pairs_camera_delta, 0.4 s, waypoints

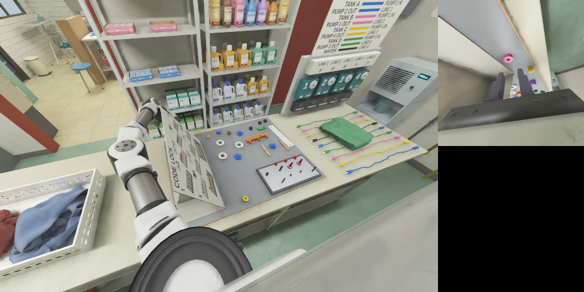R -195 -66 834, 57 56 61, -1 -73 68, 28. Base. Camera 630, 0 -68 -73

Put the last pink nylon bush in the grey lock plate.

position x=+0 y=+24 z=+25 rotation rx=+0.3 ry=+0.2 rz=+0.1 | base forward=+0 left=+0 turn_left=+0.0
